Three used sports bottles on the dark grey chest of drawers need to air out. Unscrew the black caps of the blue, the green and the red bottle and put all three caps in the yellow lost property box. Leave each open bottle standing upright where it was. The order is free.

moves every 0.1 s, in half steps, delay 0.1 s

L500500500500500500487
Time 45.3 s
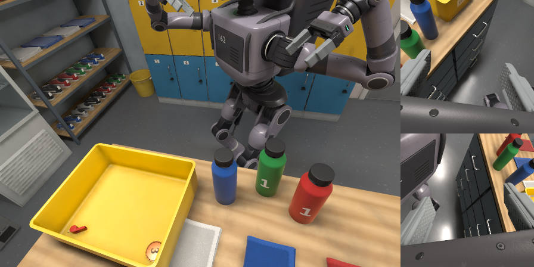C545 R481557466561558446468457416094e438582539 L560576393425563481483509598094e637605405

R496514489500506500500 L499504484493508492500
R491536467498514501500 L494510458481520481500
R484558446496522501500 L491516434469534470500
R480572435496528501500 L492520418463542464500e486462463
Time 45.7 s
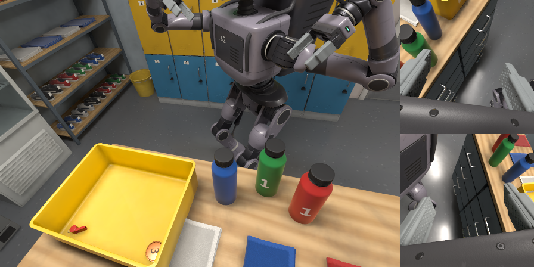C545 R479564459555558440460455420094e438586539 L560578385430569483499523597081e634603398

R480578433496530499500 L491520410462548462500e496444482
R480578433494530500500 L493522408463552459500e501426489
R479580431491532499500 L492522406465556459500e490424482
R479578431489532497500 L492522406468558462500e482428477
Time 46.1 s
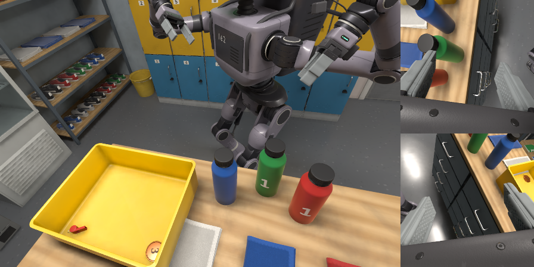C545 R475580445541555427443452433094e437595540 L558583366447584487543540581081e632589394

R479578431488530496500 L492520406471562463500e472426471
R481576430487528494500 L492518406475564464500e460430463
R481578430487528492500 L492520406477564463500e451432459
R479578431485528492500 L492520406482566464500e438454447
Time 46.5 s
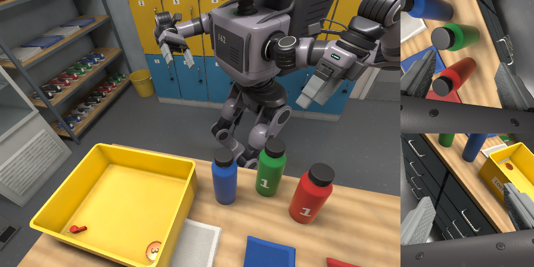C545 R471597430526546415429450451094e439605538 L556587346466594492583534544081e624574386

R482570439485524492500 L493516416485560469500
R484558446487520494500 L493514429492552475500
R487550454487518494500 L496510438493546479500
R488548458487516494500 L496510442496542480500
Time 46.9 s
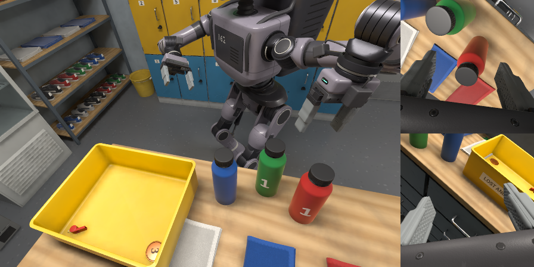C545 R468610418514536408420450468094e442617534 L555590330482598497598518504081e611573374

R489548460487514494500 L497510446498540482500e454466483
R487546460487514494500 L498510448499540484500e456442496
R488550458487514492500 L496508451499538484500e452436501
R485558448484516490500 L494508456499534485500e447448499
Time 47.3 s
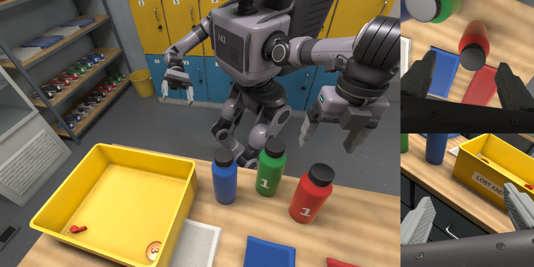C545 R465620409507526404414452481094e449629530 L555592319495600500597505476081e600563371

R484562444482518491500 L494506464500528487500
R487552456485514492500 L498504480500516494500
R492534471487510494500 L500500494
R496516487
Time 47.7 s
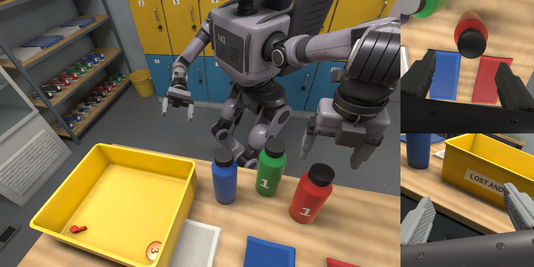C545 R463630399498515401410456495094e460641524 L554593314500600501593500463081e593559371

hold
hold
hold
hold
L506518504
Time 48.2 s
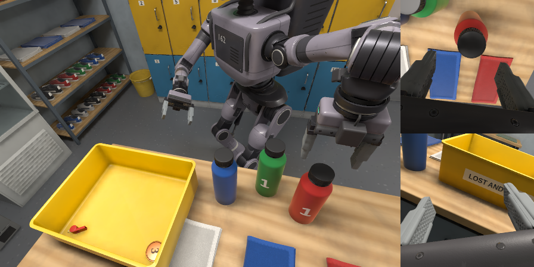C545 R462631399497514401410456496094e460642524 L554593314500600500593500463081e594559371

L511538507
L513552506
L509556508500500500490
L504554507
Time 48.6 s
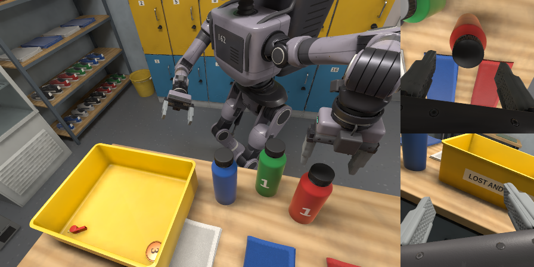C545 R462631399497514401410456496094e460642524 L556603316500600500593500464081e600566370

L503548501
L500536500
L500524500
L501512502
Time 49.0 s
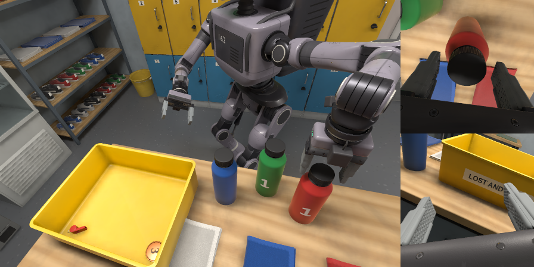C545 R462631399497514401410456496094e460642524 L556611316500600500593500463071e602571369

hold
hold
L500500500500500500460
L500500500500500500460
L500500500500500500460
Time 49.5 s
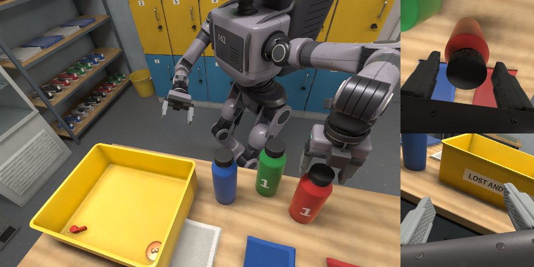C545 R462631399497514401410456496094e460642524 L557611316500600500593500464071e603572369

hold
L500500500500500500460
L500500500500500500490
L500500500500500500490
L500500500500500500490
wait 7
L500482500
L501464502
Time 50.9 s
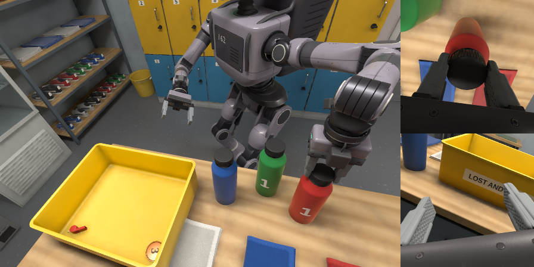C545 R462631399497514401410456496094e460642524 L557611316500600500593500464048e602571369

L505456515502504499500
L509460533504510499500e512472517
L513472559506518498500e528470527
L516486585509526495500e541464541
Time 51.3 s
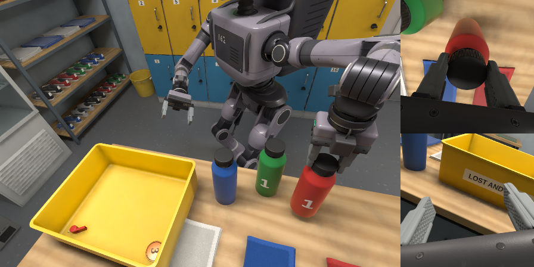C545 R462631399497514401410456496094e460642524 L558603321500600502591500459050e605566373

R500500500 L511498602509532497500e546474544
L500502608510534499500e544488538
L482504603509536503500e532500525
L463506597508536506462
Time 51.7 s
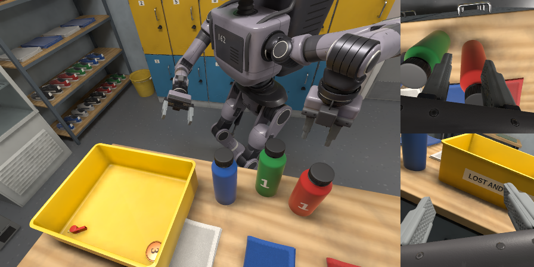C545 R462631399497514401410456496094e460641524 L559602342503600507579502439038e614562381

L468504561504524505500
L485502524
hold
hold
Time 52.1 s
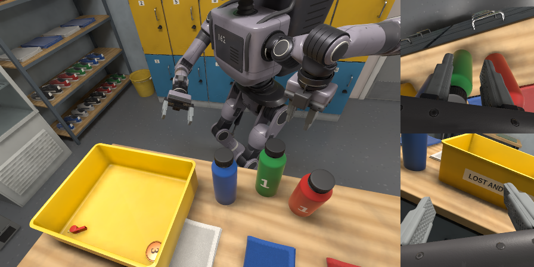C545 R462631399497514401410456496094e460642524 L554603352501600509570505429029e615563382

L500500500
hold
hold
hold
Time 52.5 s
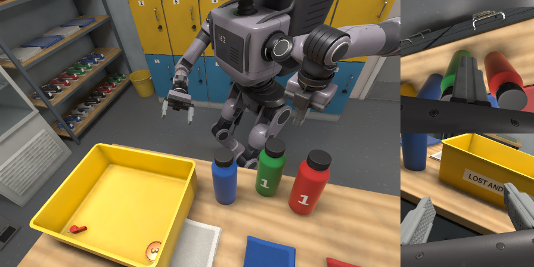C545 R462631399497514401410456496094e460642524 L554603352501600509570506429000e615563382

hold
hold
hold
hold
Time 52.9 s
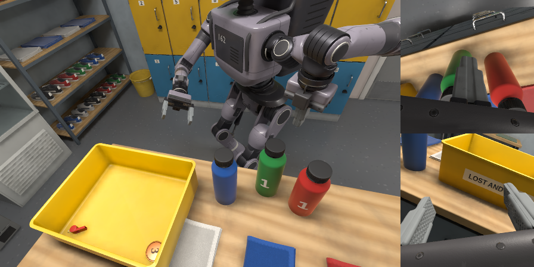C545 R462631399497514401410456496094e460642524 L554603352501600509570506429000e615563382

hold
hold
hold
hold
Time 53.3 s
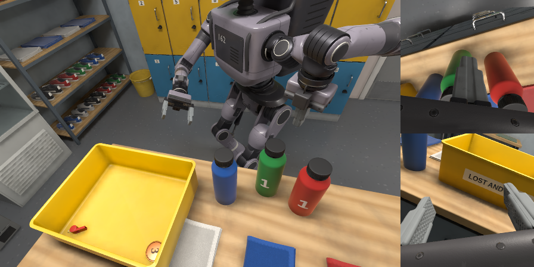C545 R462631399497514401410456496094e460642524 L554603352501600509570506429000e615563382

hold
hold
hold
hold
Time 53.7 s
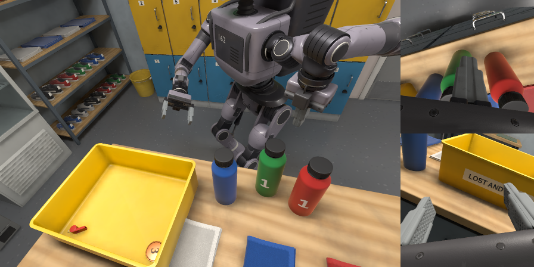C545 R462631399497514401410456496094e460642524 L554603352501600509570506429000e615563382

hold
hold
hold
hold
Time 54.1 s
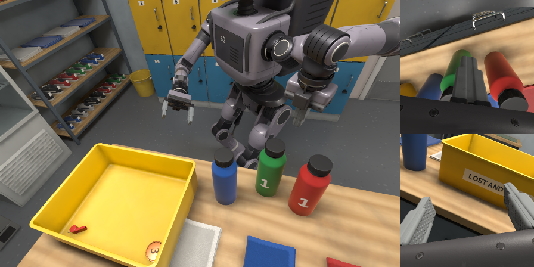C545 R462631399497514401410456496094e460642524 L554603352501600509570506429000e615563382

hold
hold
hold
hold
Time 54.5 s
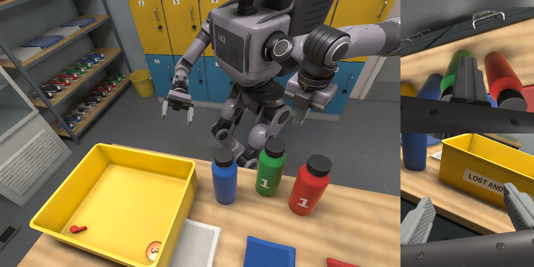C545 R462631399497514401410456496094e460642524 L554603352501600509570506429000e615563382

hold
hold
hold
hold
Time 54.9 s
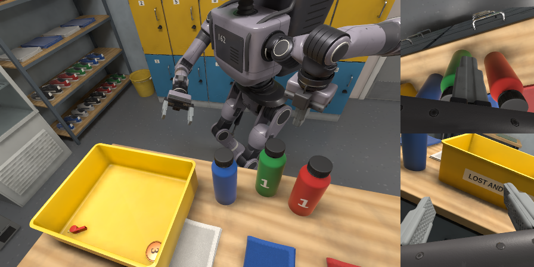C545 R462631399497514401410456496094e460642524 L554603352501600509570506429000e615563382

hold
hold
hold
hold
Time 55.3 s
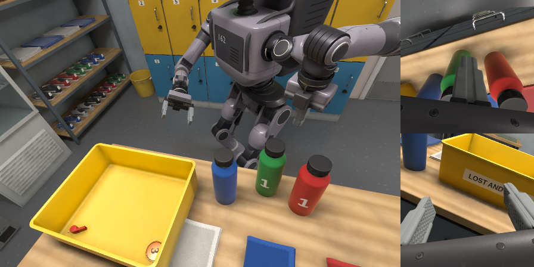C545 R462631399497514401410456496094e460642524 L554603352501600509570506429000e615563382

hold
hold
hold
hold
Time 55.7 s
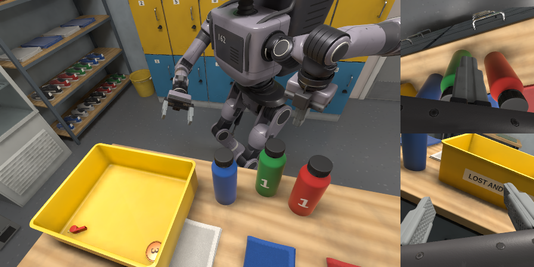C545 R462631399497514401410456496094e460642524 L554603352501600509570506429000e615563382

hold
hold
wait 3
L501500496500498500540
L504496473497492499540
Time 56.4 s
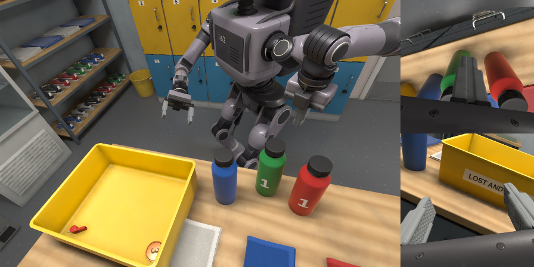C545 R462631399497514401410456496094e460642524 L554603352501600509570506429000e615563382

L507490445496482499540
L510486423494474500540
L513486411492472501540
L512486410491472499540
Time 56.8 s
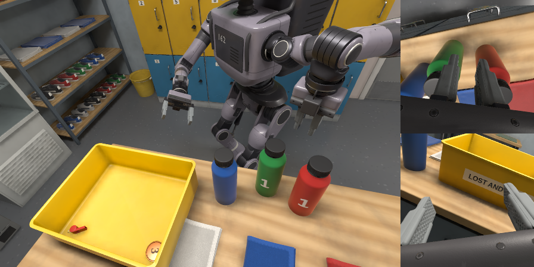C545 R462631399497514401410456496094e460642524 L556600340500600506580503440049e611563378

L510486417491472499531
L508490434494478500500
L506492454496484501500
L503496476
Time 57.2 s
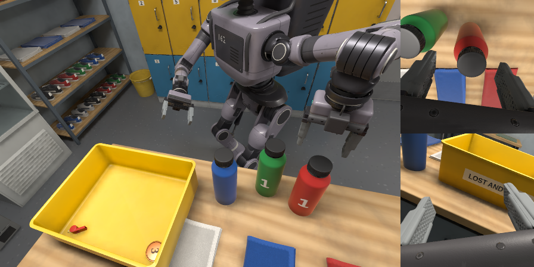C545 R462631399497514401410456496094e460642524 L558598324500600501589501454080e604562374

L501498491
L500498500497500499500
hold
L500500500
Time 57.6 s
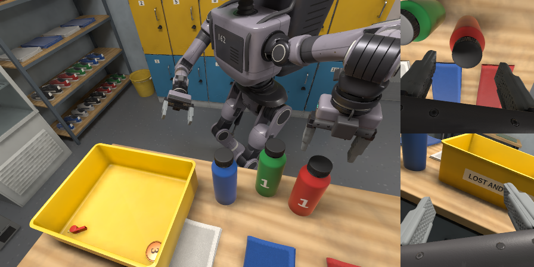C545 R462631399497514401410456496094e460642524 L558597322500600500590500456080e604561374

L500504500500500500491
L500518500
L500536500
L499550498
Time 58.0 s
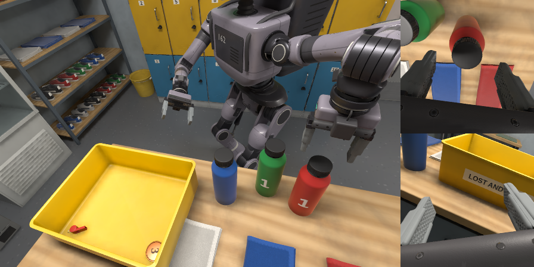C545 R462631399497514401410456496094e460642524 L558600322500600500590500457071e605563374

L499552498
L499544498
L500532500
L500516500
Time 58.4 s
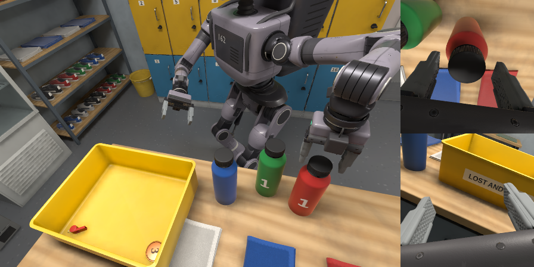C545 R462631399497514401410456496094e460642524 L558610322500600500590500456071e607567373

hold
L500500500
L500500500500500500460
L500500500500500500460
L500500500500500500460
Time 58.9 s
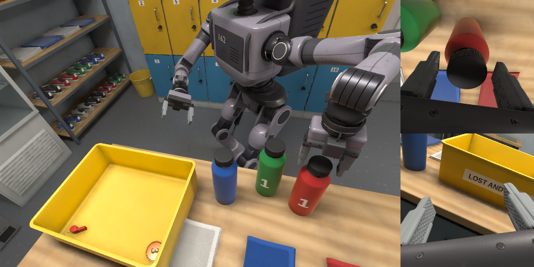C545 R462631399497514401410456496094e460642524 L558611322500600500590500456069e607568373

L500500500500500500460
L500500500500500500490
L500500500500500500490
L500500500500500500490
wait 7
L500484500
L501466502
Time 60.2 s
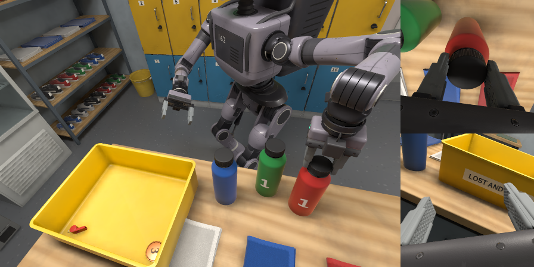C545 R462631399497514401410456496094e460642524 L558611322500600500590500456048e607567373

L504458513500504500500
L508462529503508501500
L510474556506516500500
L509486579508524499500
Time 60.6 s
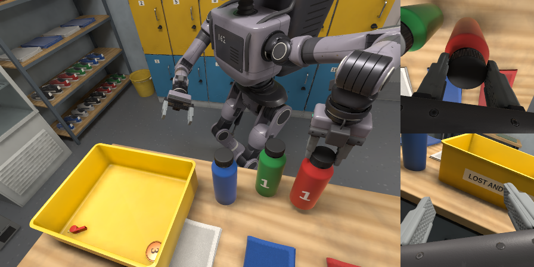C545 R462631399497514401410456496094e460642524 L559603326500600501588501453048e609565376

L502498594508530499500e539490535
L488502599509534501500
L468506595508534504500
L451506588504534507500
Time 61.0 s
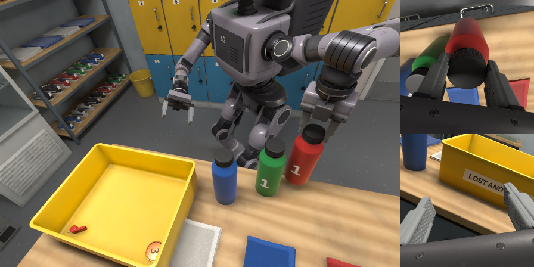C545 R462631399497514401410456496094e460642524 L558603346501600507575504434048e616564382

L433506577502534512500
L418506569499534515500
L407506556497532516500e464520461
L402506547495528516500
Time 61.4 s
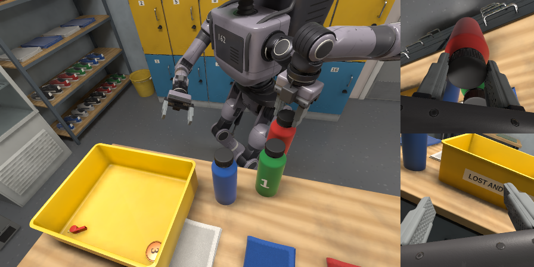C545 R462631399497514401410456496094e460642524 L543604361494600507557509418048e612568377

L401504539495526516500e446512459
L403504532493524517500e448478477
L400504529493522517500e449450492
L396502528492522520500e445442499
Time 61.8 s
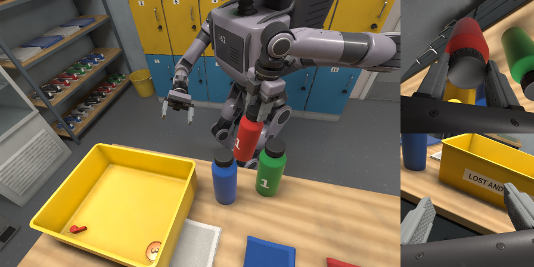C545 R462631399497514401410456496094e460642524 L523605369485599504539510409048e601563372

L389504528490524520500
L389504528488524521500
L389502528488524521500
L392502530488524521500
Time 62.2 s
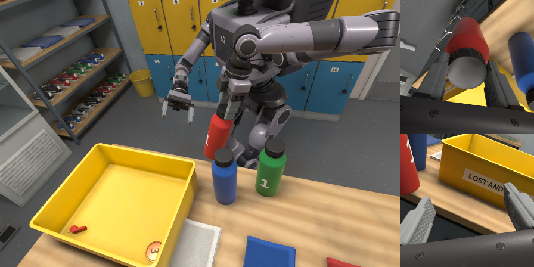C545 R462631399497514401410456496094e460642524 L501606375472596500522507403048e587552372

L397502532487524519500
L402502535487522519500
L418500533489518516500e441492499
L441500526491514511500e455508492
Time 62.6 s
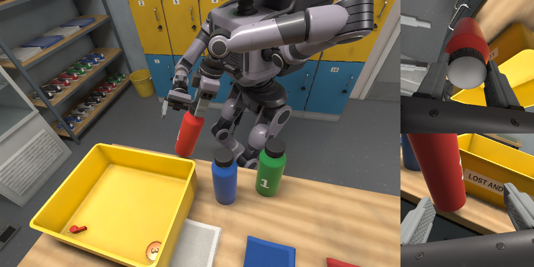C545 R462631399497514401410456496094e460642524 L480607382460592497505499400048e572546374

L466500513494508508500e474510492
L487500504
hold
hold
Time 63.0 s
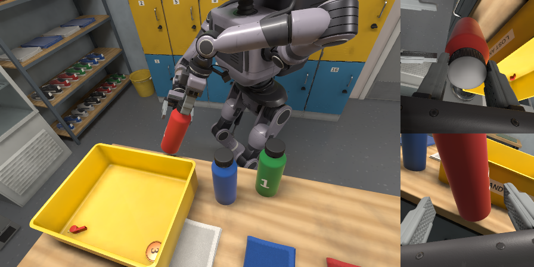C545 R462631399497514401410456496094e460641524 L474607385456590496500496400048e569547373

hold
hold
R499502479
R498504456
R496506438
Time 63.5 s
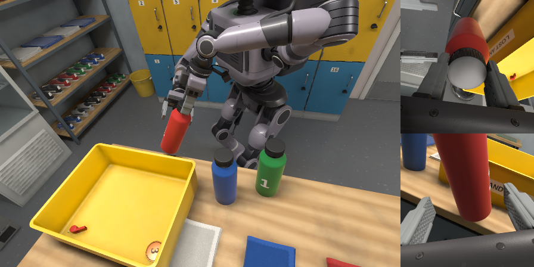C545 R462631396497514401410456496094e461640520 L474607385456590496501496400048e569547373

R496508432
R496508430
R494508432
R495506447
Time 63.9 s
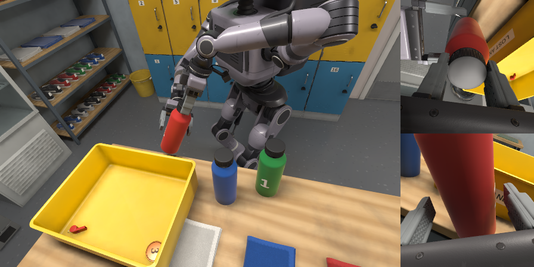C545 R462633382498514401410456496094e463634506 L474607385456590496501496400048e569547373

R496502463
R498502482
hold
hold
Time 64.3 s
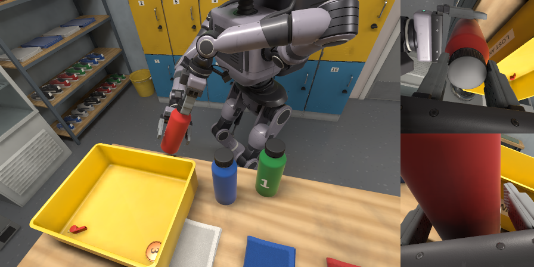C545 R461634375498514401410456496094e464630502 L475607385456590496501496400048e569547373

R502500499500500500460
R500500500500500500460
R500500500500500500460
hold
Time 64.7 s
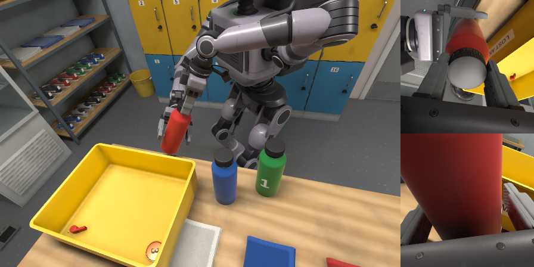C545 R461634375498514401410456496094e464630502 L474607385456590496501496400048e569547373

hold
R500500500500500500460
R500500500500500500490 L500500500502498499500
R500500500500500500490 L500500500506488500500
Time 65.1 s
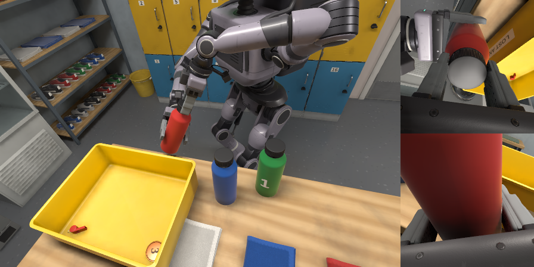C545 R461634375498514401410456496074e464630502 L474607385456590496501496400048e569548373

R500500500500500500490 L500498500513474502500
L500498500524454503500
L497498499533434504500
L499498498541414503500
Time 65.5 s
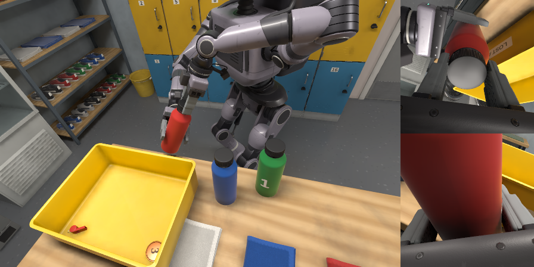C545 R461634375500516401410456493074e462628502 L474607385456590497527510404048e569546374

L499498498547402503500
L500498500550398505500e501492508
L502500499550398505500e501504497
L502500499550398505500e502502499
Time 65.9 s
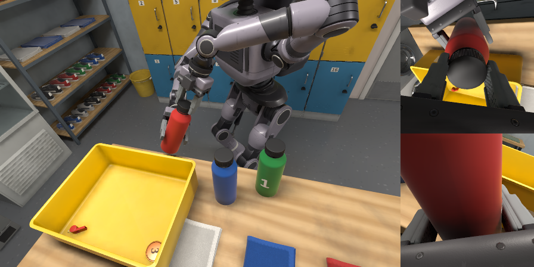C545 R461634375497515401410456496074e465630501 L474607385456590497581537455048e569544376

R500498500498500501500 L502498499550398505500e503498501
R499498503 L502498499550400505500e501496504
L502498499550400505500e501502497
L502500499549398503500
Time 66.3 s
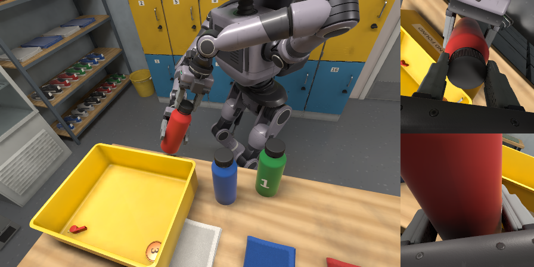C545 R461634375497515401410456496074e465630501 L474606385456590497584542534048e569543376

L502500499549398503500e500500500
L502500499550398505500e500502500
L502500499552398504500e501502497
L502500499551398502500e499502498
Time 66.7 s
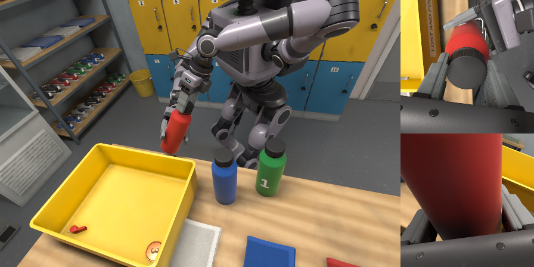C545 R461634375497514401411455496074e465630502 L474606385456590497533520592048e569543376

L503500501549400503500e501500502
L504500501549400503500e501498502
L504498501551400502500e501494504
L503500501552400504500e500500500
